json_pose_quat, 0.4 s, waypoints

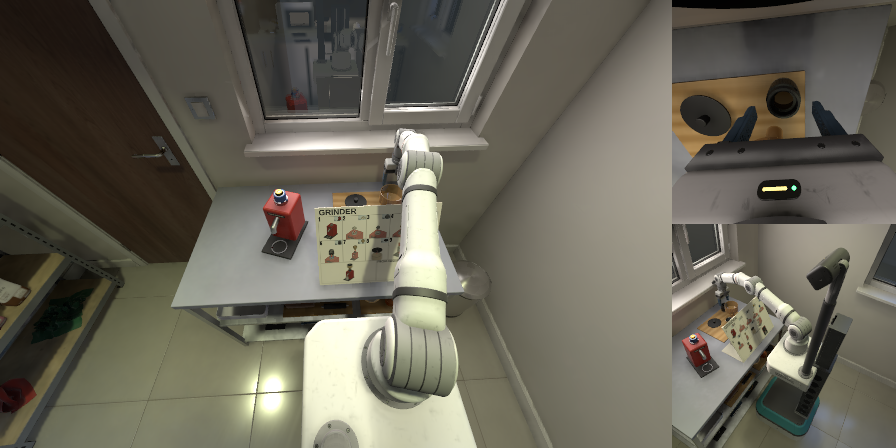R 785 -166 897, 0 0 -100, -1 -100 0, 80. Base. Camera 0 146 1600, 62 -3 -78, -5 -100 0
{"arm": {"position": [0.785, -0.166, 0.897], "rotation": [0.001, 1.000, -0.003, -0.001], "gripper": 0.080}, "base": [0.000, 0.000, 0.000]}

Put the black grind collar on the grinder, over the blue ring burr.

{"arm": {"position": [0.785, -0.166, 0.844], "rotation": [0.001, 1.000, -0.002, 0.000]}}
